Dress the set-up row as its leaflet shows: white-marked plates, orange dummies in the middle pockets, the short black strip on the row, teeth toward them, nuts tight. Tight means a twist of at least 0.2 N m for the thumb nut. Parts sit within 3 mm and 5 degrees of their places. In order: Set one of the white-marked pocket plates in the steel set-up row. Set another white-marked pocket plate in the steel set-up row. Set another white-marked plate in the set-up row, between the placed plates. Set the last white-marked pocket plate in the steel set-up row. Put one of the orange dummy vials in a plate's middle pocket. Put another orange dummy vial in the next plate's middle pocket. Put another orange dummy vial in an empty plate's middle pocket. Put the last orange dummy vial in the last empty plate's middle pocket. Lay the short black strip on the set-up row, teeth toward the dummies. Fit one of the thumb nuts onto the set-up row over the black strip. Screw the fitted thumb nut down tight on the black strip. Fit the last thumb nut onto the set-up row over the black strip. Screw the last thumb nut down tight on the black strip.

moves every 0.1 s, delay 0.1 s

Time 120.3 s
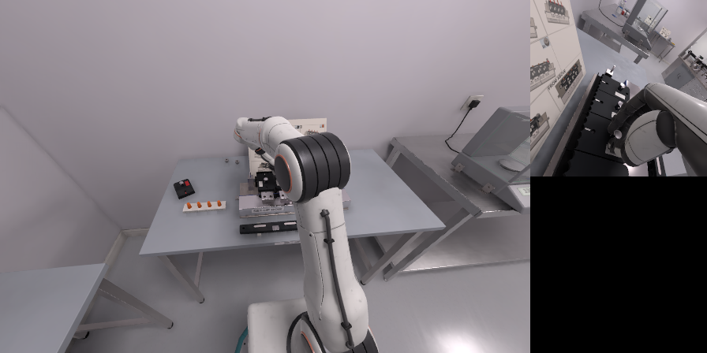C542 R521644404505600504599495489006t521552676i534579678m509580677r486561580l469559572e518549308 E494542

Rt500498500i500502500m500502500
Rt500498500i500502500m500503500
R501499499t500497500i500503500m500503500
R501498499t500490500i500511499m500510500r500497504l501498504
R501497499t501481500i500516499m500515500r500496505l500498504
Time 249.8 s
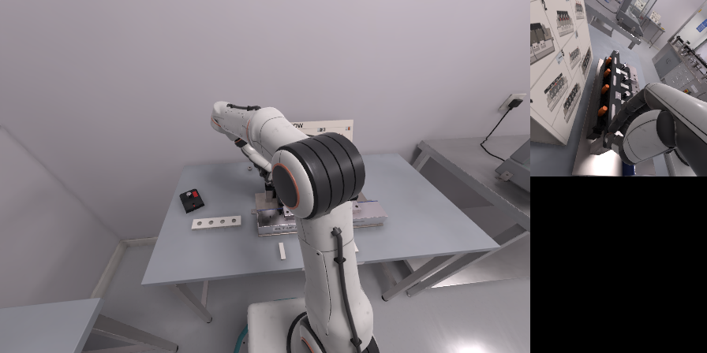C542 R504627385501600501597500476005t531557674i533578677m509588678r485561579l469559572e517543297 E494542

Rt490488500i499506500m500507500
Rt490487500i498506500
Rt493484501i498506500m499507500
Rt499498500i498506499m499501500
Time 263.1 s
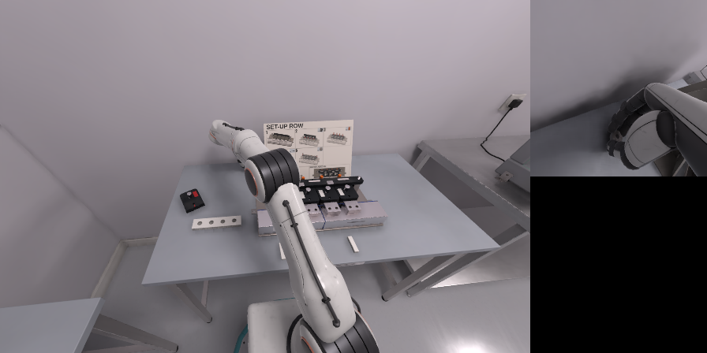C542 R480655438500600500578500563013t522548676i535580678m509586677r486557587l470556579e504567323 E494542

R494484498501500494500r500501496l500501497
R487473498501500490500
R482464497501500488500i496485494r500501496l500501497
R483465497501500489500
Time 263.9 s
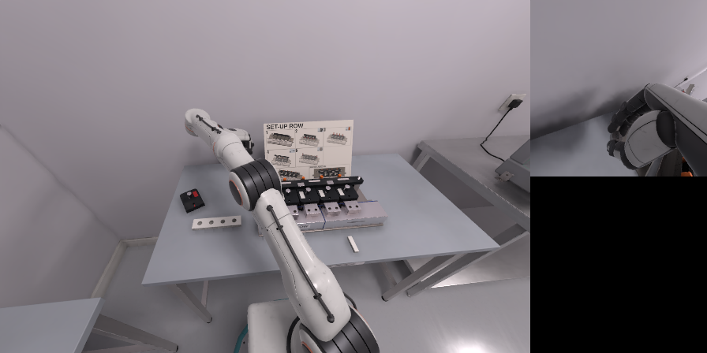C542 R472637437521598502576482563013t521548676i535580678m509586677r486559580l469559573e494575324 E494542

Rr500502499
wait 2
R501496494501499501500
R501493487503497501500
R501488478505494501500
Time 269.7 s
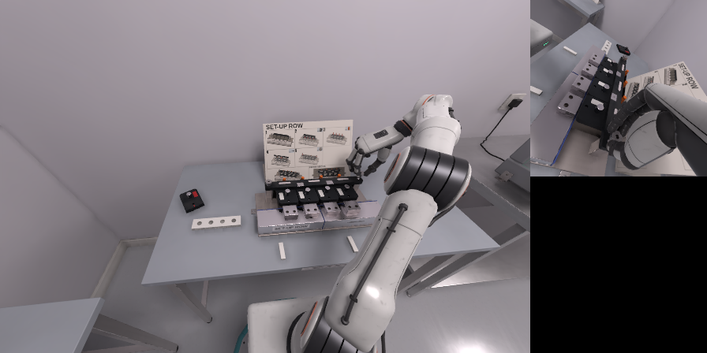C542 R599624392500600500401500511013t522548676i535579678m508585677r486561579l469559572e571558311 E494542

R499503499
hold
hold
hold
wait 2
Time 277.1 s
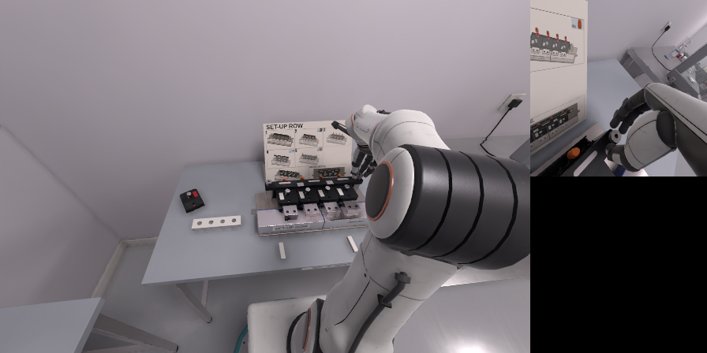C542 R599626393499600498586501552030t521541677i534592678m509592678r486557593l470556584e541536277 E494542

R500498499502477500500
R501499498501477500500
R501499498501477500500
R501499499501478500500
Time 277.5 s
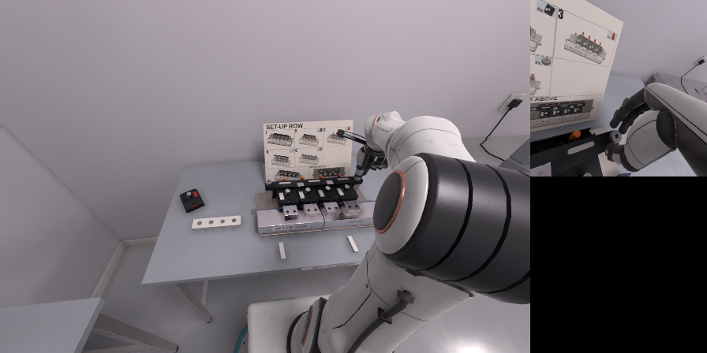C542 R599626392500600499560501580030t521541677i534592678m509592678r486557593l470556584e541535273 E494542

R501499499501478501500
R501499499501478501500
R501499500501479501500
R500499500500477501500
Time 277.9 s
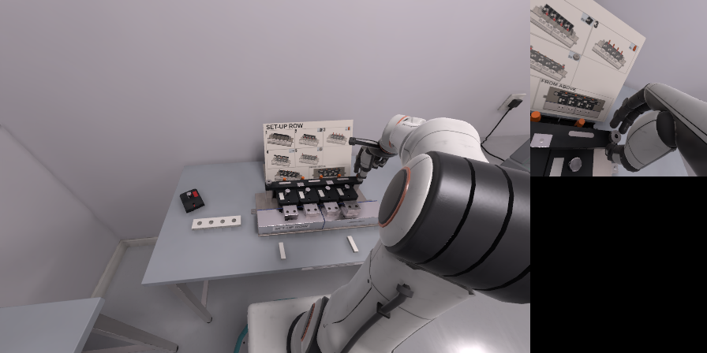C542 R599626392501600499530501595030t521541677i534592678m509592678r486557593l470556584e542535274 E494542

R500500499500475501500
R500499499501474501500
R500499500501473501500
R501500500500468501500
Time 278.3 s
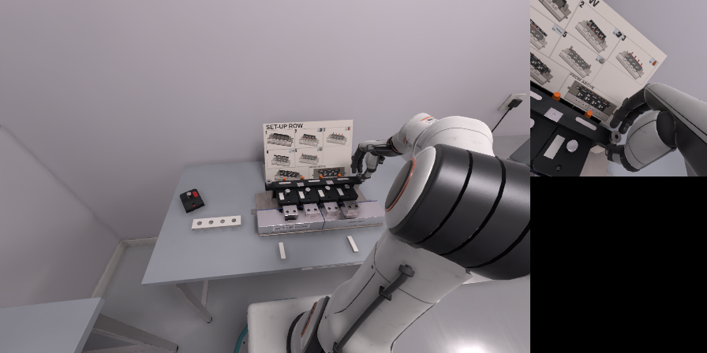C542 R599626392501600500493500600030t521541677i534592678m509592678r486557593l470556584e547536278 E494542

R501500500499464501500
R500500500499461501500
R500500499499458502500
R501500499499456502500
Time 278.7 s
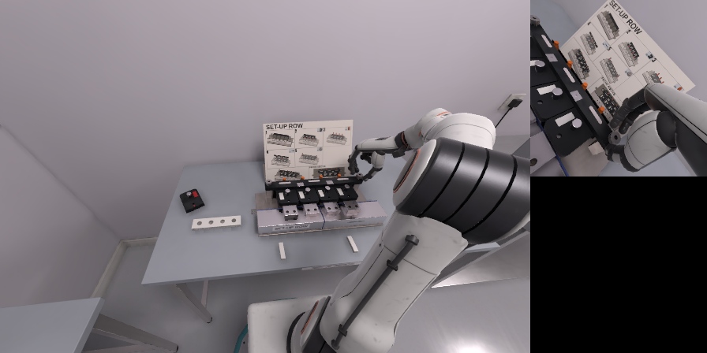C542 R599626392502600500443501582030t521541677i534592678m509592678r486557593l470556584e557541289 E494542

R501501500499457501500
R500501500498459501500
R499500500497463501500
R499500500497478501500
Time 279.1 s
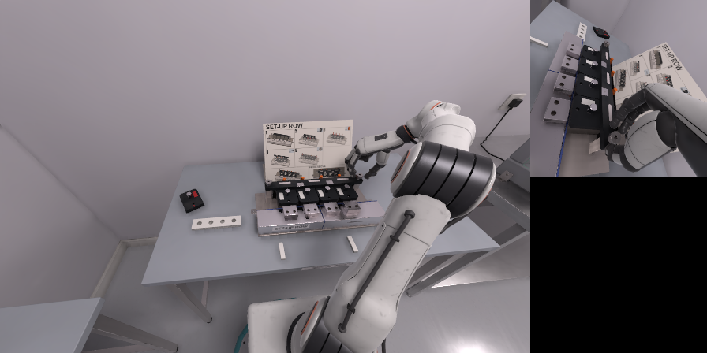C542 R599626392501600502405501530030t521541677i534592678m509592678r486557593l470556584e568552305 E494542

R499500500498493501500
hold
hold
R499500499t500504500i499497500m500498500
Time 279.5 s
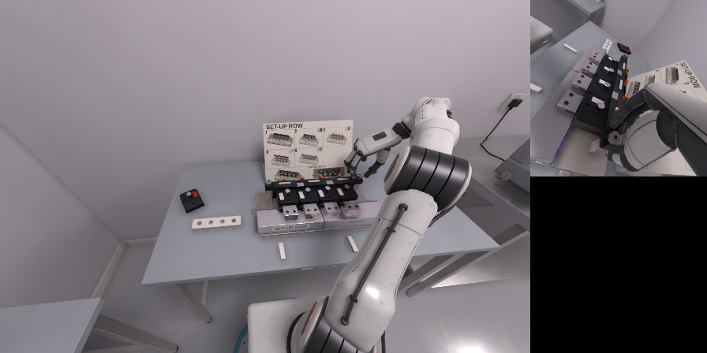C542 R599626392500600501401500511030t521541677i534592678m509592678r486557593l470556584e571558311 E494542

R500501499t500506500i499495500m500496500
Rt500506500i500495500m500496500
Rt500506500i500495500m500496500
Rt500500499i500495500m500496500
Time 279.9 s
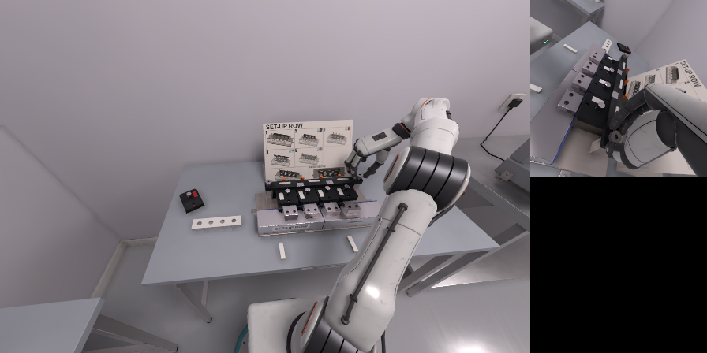C542 R600627392500600500401500511022t521545677i533588678m509589678r486557593l470556584e571558311 E494542

Ri500495500m500496500
Rt500504499i500499500m500500499
R499499499500502500500t501516496i499496498m500496498r500500498l500500499
R500499499500512500500t502528492i498491496m499491496r500500496l500500496
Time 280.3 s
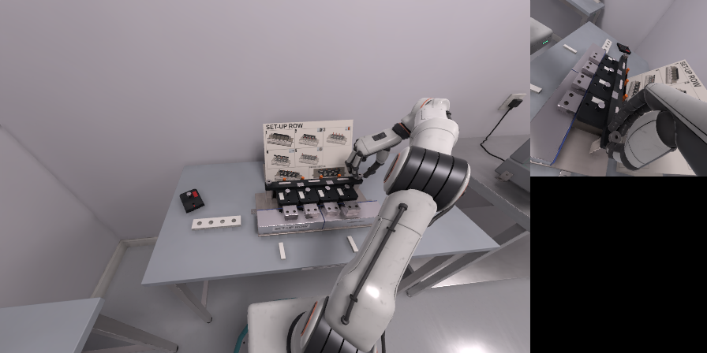C542 R599627392500600500401500511019t521545677i534584678m509586678r486557593l470556584e571558311 E494542

R499499499500524500500t504534488i497486495m499486495r500500496l501501496
R498498498501535500500t504532488m499487494r500500496l501501496
R498498499501541499500r500500496l501501496
R498498499502544499500r500501496
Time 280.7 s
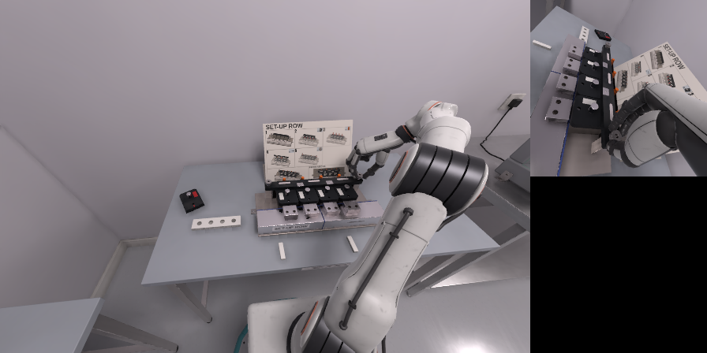C542 R599627392500600498410500543015t521549677i533584678m509586677r486557589l470556580e568551303 E494542

R498498499502545499500i498485495r500501496l500501497
R498498499502543499500t503531489r500501496l500501497
R498498499503538499500
R498498499502536498500r499501497l500501497
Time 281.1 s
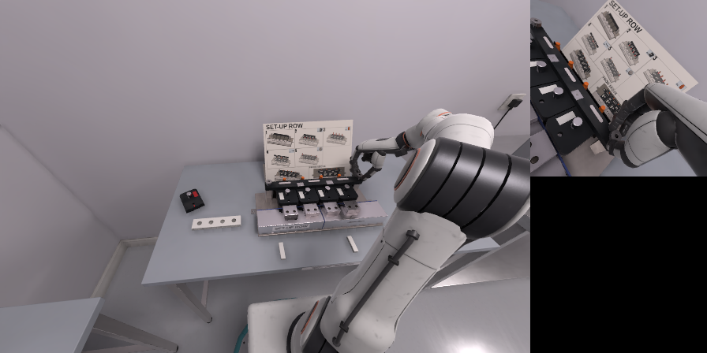C542 R599627392499600498455501589015t522549676i534584678m508585677r486558584l470558576e556541288 E494542

R498498500501532498500
R498498500502527498500i497485494r499502498l500501498
R499498500501525498500
R499498500501524499500
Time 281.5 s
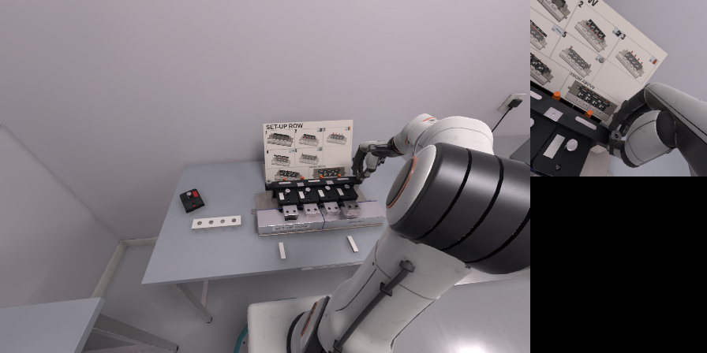C542 R599627392499600499502501600015t521549677i534584678m508586677r486559581l469559573e546536278 E494542

R499498500501523499500r500502499
R499498500500522499500
R499498500500522499500
R499498500500522498500
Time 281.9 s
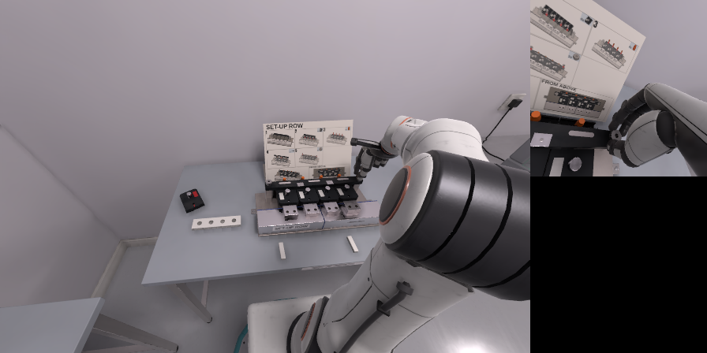C542 R599627392498600500537501593015t521549677i534584678m508586677r486561580l469559572e542535274 E494542

R499498500500522498500
R499498501500523499500
R500498501500524499500
R500498500500525499500
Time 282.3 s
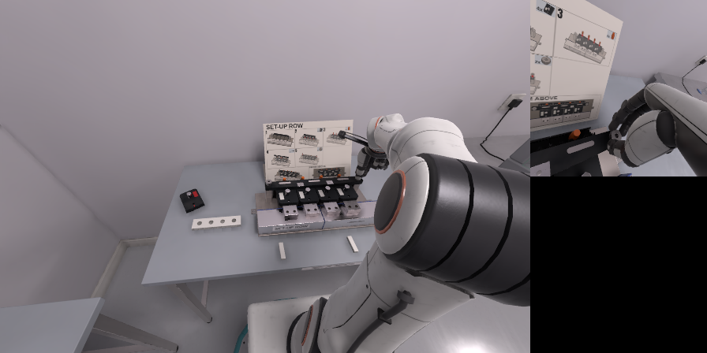C542 R599627392499600500566501575015t521549677i534584678m508586677r486561580l469559572e540535273 E494542

R500498500500527499500
R500498501499534499500
R501499501499542499500
R501499501499547499500
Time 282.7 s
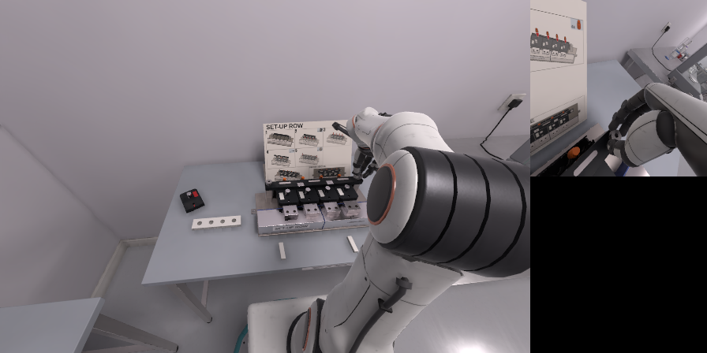C542 R599627392499600501592501540015t521549677i534584678m508586677r486561580l469559572e541536279 E494542

R501498500499548500500
R501499500499547500500
R502499500498546500500
R501499499498544500500
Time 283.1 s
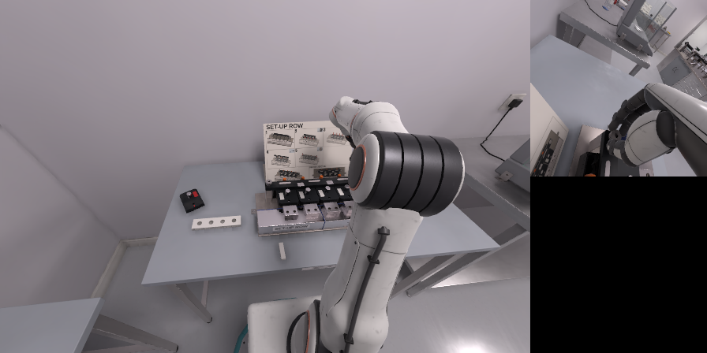C542 R599627393500600502595501469015t521549677i534584678m508586677r486561580l469559572e543542298 E494542

R501499499499543500500
R501499498499541501500
R501499498499535501500
R500499498499530501500
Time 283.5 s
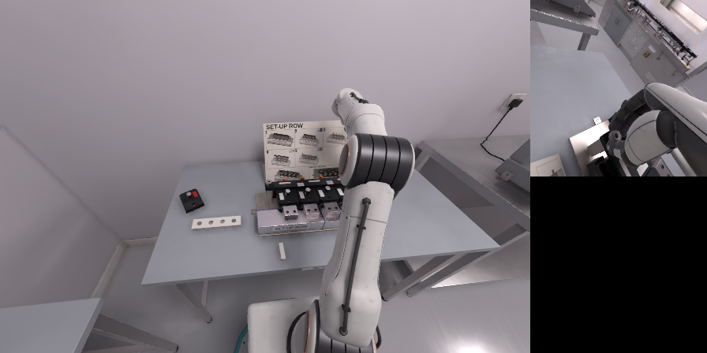C542 R599627393501600501557500418015t522549677i534584678m508586677r486561580l469559572e549554316 E494542

R500499497499527501500
R500499497500522500500
R500499498500512500500
hold
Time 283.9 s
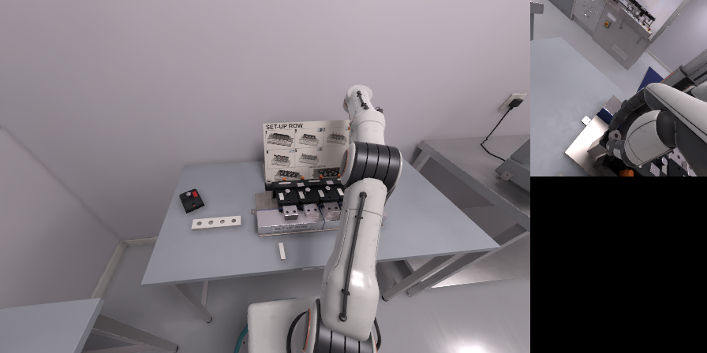C542 R599627393501600500520500402015t522549677i534584678m508585677r486561580l469559572e555564325 E494542

hold
Rt502526490i497487495m500490496
R499498497t501511497i499494499m500496499
R499498497500498500500t500499500i500501500m500501500
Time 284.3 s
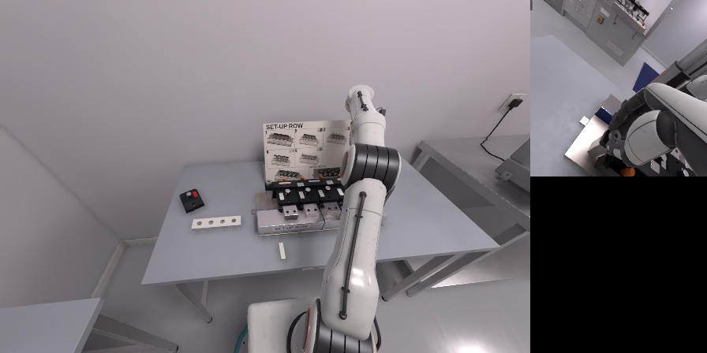C542 R599627393500600500517500402015t522548677i534584678m509585677r486561580l469559572e556565326 E494542

R499498498500494500500
R499498498500486500500t500499500i500502500m500502500
R499498498500478500500t500499500i500502500m500503500
R499498499500471500500t499497499i500505500m500505500r500500501l500500501
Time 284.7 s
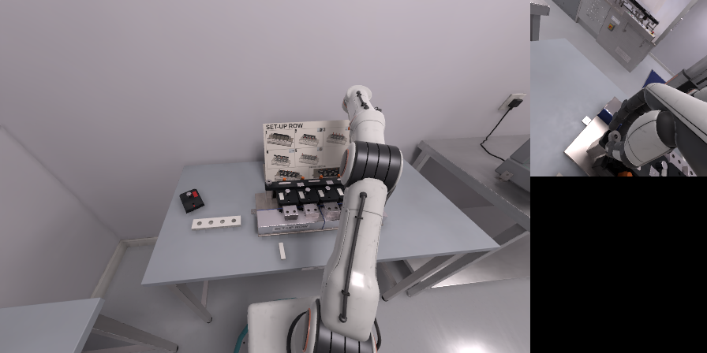C542 R599627393500600500532500405020t523545677i534586678m509587677r486561580l469559572e554562324 E494542

R499498499500466500500t499495499i500505500r500500504l500499502
R499498499501462499500r500499506l501497507
R499497499501459499500t499498500i499502500m500501501r500495507l501498504
R498497500501456499500r500497508l501498508
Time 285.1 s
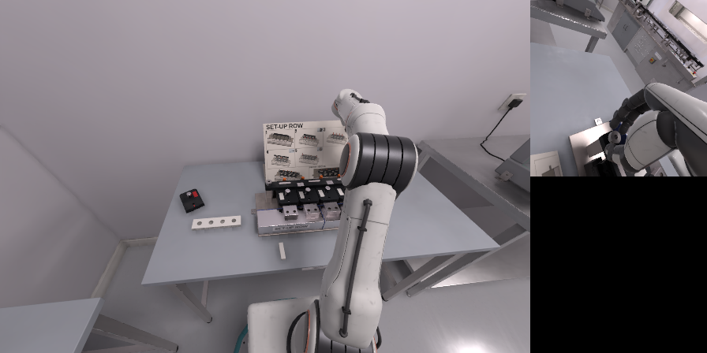C542 R599627392499600499575500434030t522540676i534591678m509591677r486560585l469557577e548551313 E494542

R499498499501454500500t500501500r500498506
R499498498501453500500t500501500r500501505l501499505
R499498498502453499500r500500503
R499497498502454499500l501500501
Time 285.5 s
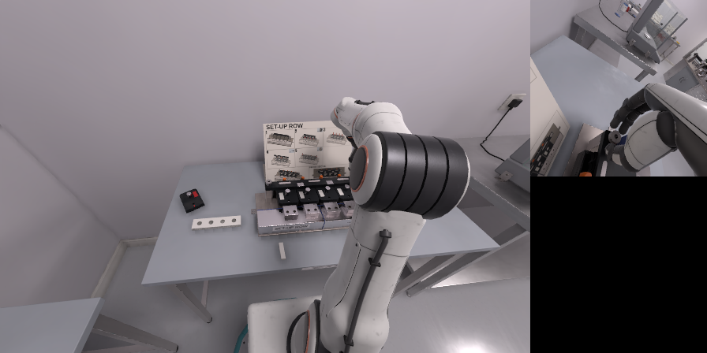C542 R599627393499600498600501497030t521541677i533592678m509592678r486557593l470555583e543540294 E494542

R499497498502454500500l500500501
R499498499502460500500
R500498498502469500500
R500498498502475500500
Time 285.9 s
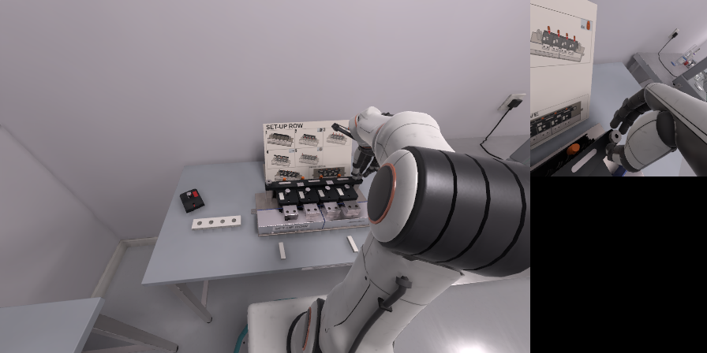C542 R599627393500600498581501558030t521541677i533592678m509592678r486557594l469555585e541536277 E494542

R500498499502476500500
R501498499501476500500
R501498499501477500500
R501498499501478500500
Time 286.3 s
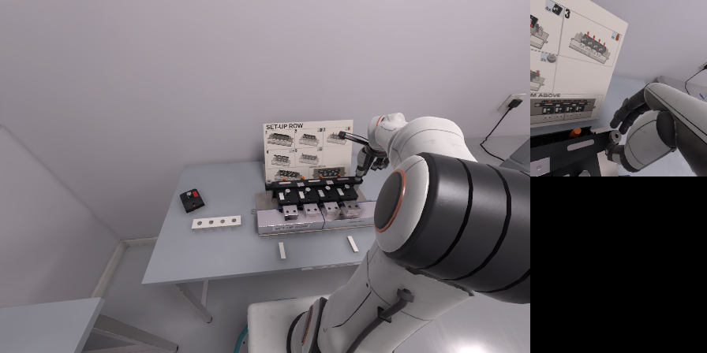C542 R599627392500600498555501583030t521541677i533592678m509592678r486557594l469555585e541535273 E494542

R501499499501479501500
R501499500501479501500
R501499500501478501500
R500499499501476501500
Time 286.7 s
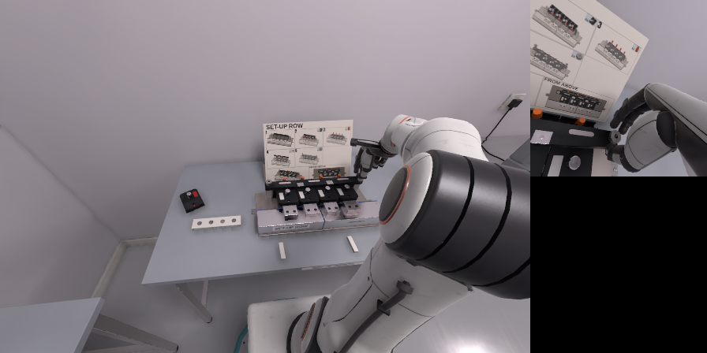C542 R599627392500600499526501597030t521541677i533592678m509592678r486557594l469555585e542535274 E494542

R500499499501474501500
R500499500501473501500
R501499500500472501500
R501500499500468501500
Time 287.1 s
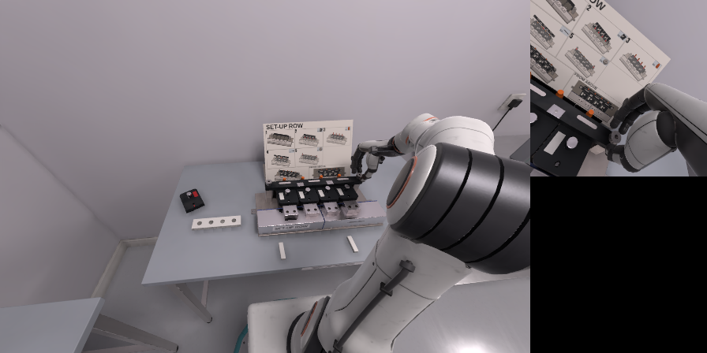C542 R599626392501600500486500599030t521541677i533592678m509592678r486557594l469555585e547537279 E494542

R501500499500464501500
R500500500500461501500
R500499500499458501500
R501500500498456501500
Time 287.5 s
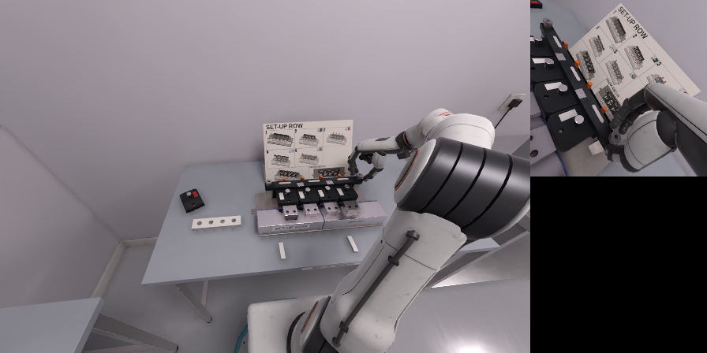C542 R599626392501600501435500576029t521541677i533592678m509592678r486557594l469555585e557541290 E494542

R501500500498457501500
R500500500498458501500
R499500500498464501500
R499500500498480501500
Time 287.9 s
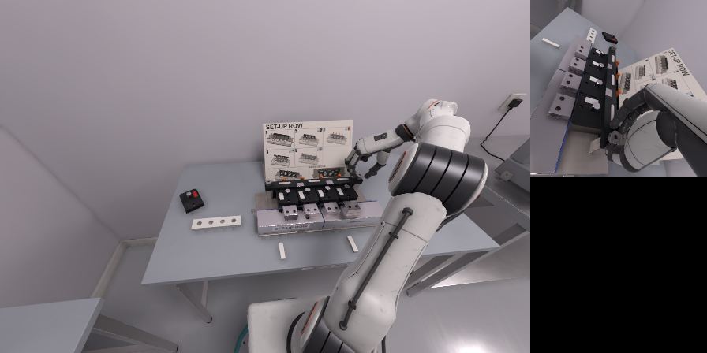C542 R599626392501600502403501522029t521541677i533592678m509592678r486557594l469555585e568553305 E494542

R499500500498493501500
hold
hold
R499500498t500503500i500497500m500496500
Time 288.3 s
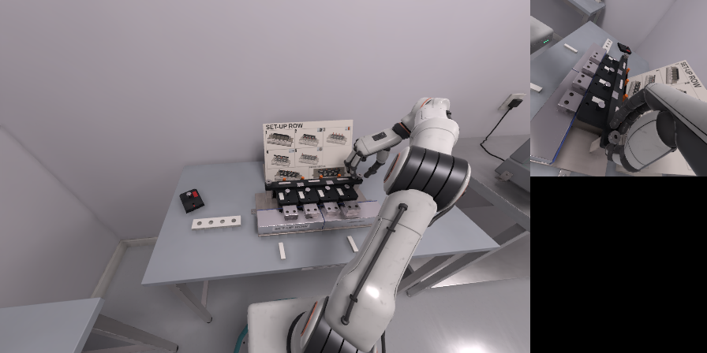C542 R599626392500600500401500511029t521541677i533592678m509592678r486557594l469555585e571558311 E494542

Rt500505500i500496500m500495500
R500500499i500495500m500495500
Rt500504500i500495500m500495500
Rt500499500i500495500m500495500
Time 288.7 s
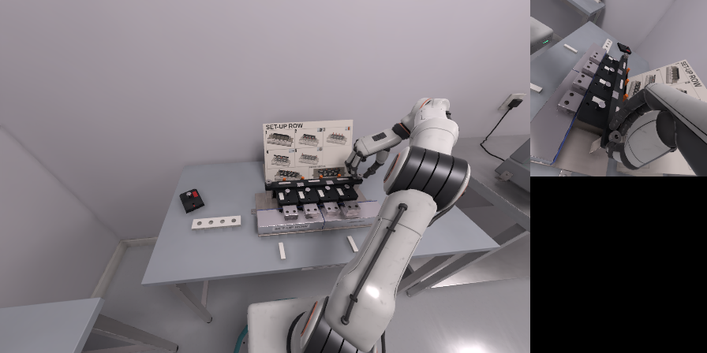C542 R600627392500600500401500511021t522545677i533587678m509587678r486557594l469555585e571558311 E494542

Ri500495500m500500499
Rt500506498i500498499m500497498
R500499499500502500500t501519494i499494497m500492496r500501496l501501497
R500499499500513500500t502523493i498491496m500489496r500500496l501501496
R499499498500525500500i498490497r500500496
